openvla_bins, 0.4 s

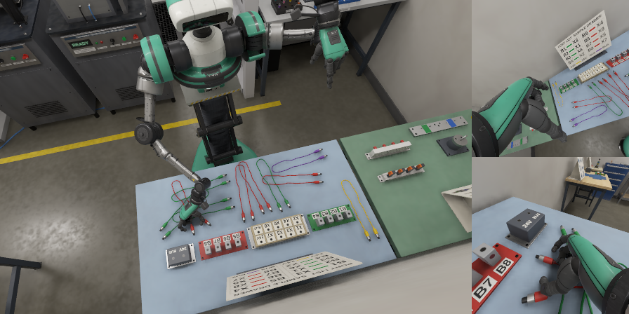R -194 321 1154, 20 82 54, -93 33 -15, 40, tips 16 10 117, 15 86 118, 6 44 75, -10 40 66, -21 39 60. L 281 -278 831, 2 47 88, -34 -83 45, 72, tips 15 12 123, 16 -105 124, 6 -44 75, -10 -40 66, -21 -39 59. Base. Camera 2021, -3 -47 -88

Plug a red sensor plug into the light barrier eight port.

122 113 115 128 128 128 67 129 138 119 130 118 119 128 128 128 128 128 128 128 128 128 128 128 128 128 128 128 190 128 128 128 128 128 128 128 128 128 128 128 128 128 128 128 128 128 128
